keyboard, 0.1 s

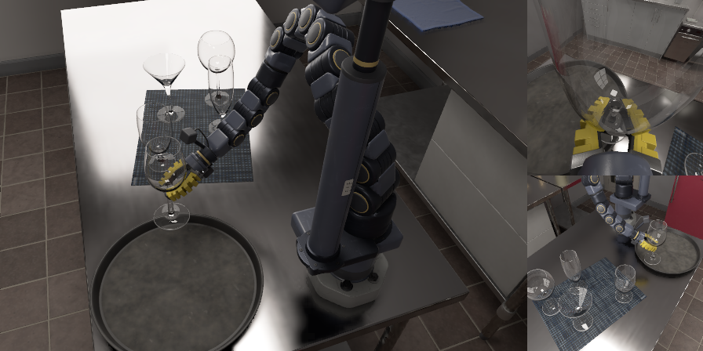R -168 708 633, -71 43 -56, -62 1 79, 10. Camera 846, 3 72 69, 100 -4 0

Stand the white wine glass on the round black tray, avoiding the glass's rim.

> a7 f3 s20 q1 x10
